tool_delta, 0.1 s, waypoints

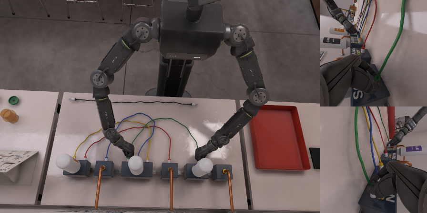R -102 1342 261, 0 79 -61, 100 0 0, 0, tips 13 31 104, 14 46 105, 6 37 59, -8 33 53, -17 33 47. L 309 1341 244, 0 80 -60, 100 0 -1, 4, tips 14 -26 105, 14 -49 105, 6 -37 60, -8 -34 53, -18 -33 48. Base. Camera 1381, 5 92 39, 100 -6 0

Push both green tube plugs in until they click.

R491500507500500500500t501514495i503486494m500500497r500500498l500500498 L506500497500500501496t498486495i502513495m500500500r500500500l500500500 B500500500
